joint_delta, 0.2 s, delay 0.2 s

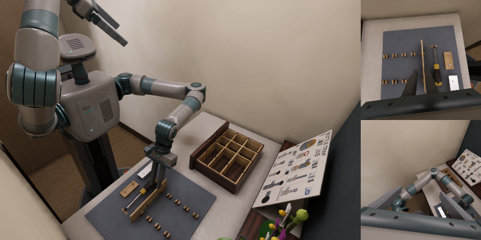R joints 129 7 -34 97 114 -99 -116, 276 88 677, 18 67 -72, 84 -48 -24, 128. L joints 94 19 -90 103 -85 71 -4, 561 -67 135, 2 -33 -94, -100 -5 0, 22. Torso joints 670. Base. Camera 914 -410 849, -45 66 -60, 81 58 3

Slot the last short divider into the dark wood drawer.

L472470486486480484470500 B500500500
